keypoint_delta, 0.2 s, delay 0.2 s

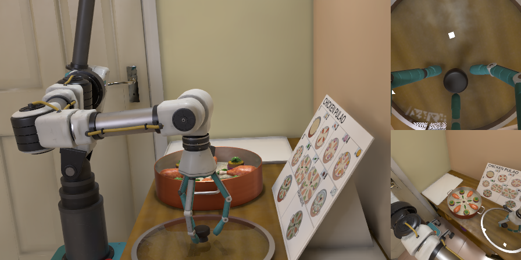R -18 504 997, 0 100 0, 61 0 -80, 52, tips 0 -33 199, 28 16 200, -28 16 200. Base. Camera 549, -2 25 97, 100 7 0

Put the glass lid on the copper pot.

R500502500504501496497500505t500503500i496497499m503498500 B500500500
